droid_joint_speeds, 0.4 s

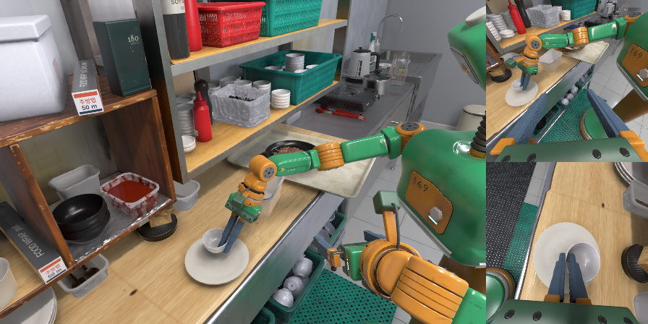R joints 74 8 -50 39 -126 69 -29, 553 -66 53, 48 22 -85, 73 -64 24, 6. L joints 91 53 -65 75 -42 93 -57, 344 128 237, -7 -84 -54, -100 6 4, 80. Torso joints 697. Camera 554 480 623, -9 -86 -51, -99 13 -4

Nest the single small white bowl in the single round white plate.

[0.00, 0.00, 0.00, 0.00, 0.00, -0.01, 0.00, 1.00, -0.01, 0.00, 0.00, -0.01, 0.00, 0.00, -0.02, 0.00, 0.002]
